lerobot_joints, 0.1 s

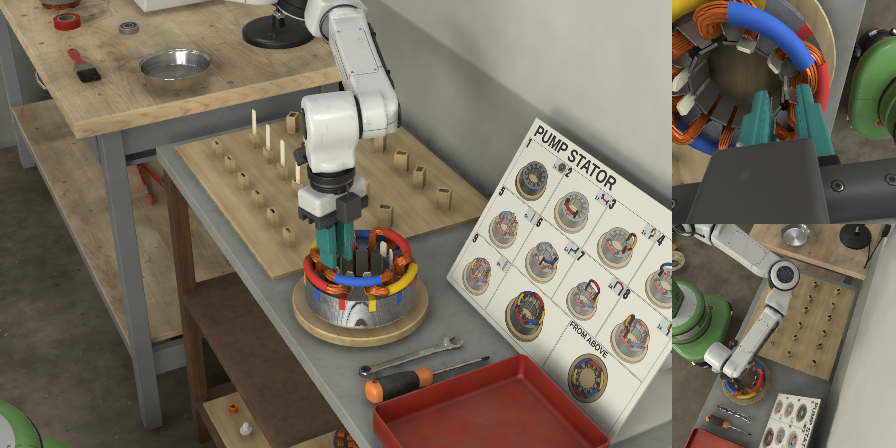R joints 10 78 105 98 -73 -76 -30, 541 -397 122, 2 -4 -100, -99 -14 -1, 21. Torso joints 535. Base. Camera -131 -1470 1007, 44 71 -55, 84 -54 -1
{"j1.pos": 10.3, "j2.pos": 77.7, "j3.pos": 104.5, "j4.pos": 97.7, "j5.pos": -73.5, "j6.pos": -75.8, "j7.pos": -29.9, "grip.pos": 22, "t1.pos": 535.4, "forward.pos": 0.0, "left.pos": 0.0, "turn_left.pos": 0.0}

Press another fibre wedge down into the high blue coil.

{"j1.pos": 6.3, "j2.pos": 79.5, "j3.pos": 104.8, "j4.pos": 101.9, "j5.pos": -74.5, "j6.pos": -76.2, "j7.pos": -29.1, "grip.pos": 22, "t1.pos": 535.5, "forward.pos": 0.0, "left.pos": 0.1, "turn_left.pos": 0.0}
